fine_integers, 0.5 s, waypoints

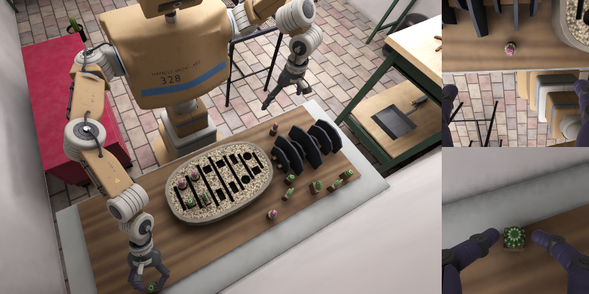R 685 -390 66, 61 -24 -75, -37 -93 -1, 35, tips 0 -26 146, 0 26 147. L 368 252 237, 0 0 -100, 0 -100 0, 126, tips 0 75 146, 0 -74 147. Base. Camera 725 -198 872, -40 23 -89, 46 89 3
68517,-39009,6647,27756,-5423,10406,3513,0,-2583,14558,0,2590,14681,36849,25168,23694,-31409,-9,44,12610,0,7456,14602,0,-7401,14657,0,0,0

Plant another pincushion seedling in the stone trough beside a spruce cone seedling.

68443,-38899,5146,27763,-5405,10442,3536,0,-2563,14553,0,2601,14676,36813,25173,23708,-31418,-10,42,12610,0,7456,14602,0,-7401,14657,4,-6,0
